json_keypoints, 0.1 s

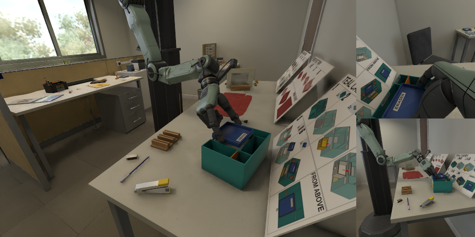R 356 629 897, 7 63 -78, 98 -18 -6, 66, tips 19 -3 150, 20 111 151, 8 54 76, -13 52 67. Base. Camera 820 756 1154, -75 -52 -41, -55 84 -7
{"arm": {"points": [347.2, 553.3, 990.4, 313.1, 636.5, 900.0, 397.9, 620.6, 894.7], "thumb": [19.4, -3.1, 149.7], "index": [19.8, 110.7, 150.5], "middle": [8.5, 54.2, 75.8], "ring": [-13.4, 52.1, 67.4]}, "base": [0.0, 0.0, 0.000]}

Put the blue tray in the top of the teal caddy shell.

{"arm": {"points": [348.4, 553.1, 985.3, 321.7, 635.0, 894.5, 391.6, 621.9, 890.1], "thumb": [20.4, 6.9, 150.7], "index": [20.0, 99.2, 151.5], "middle": [8.5, 53.8, 76.0], "ring": [-13.4, 52.2, 67.4]}}
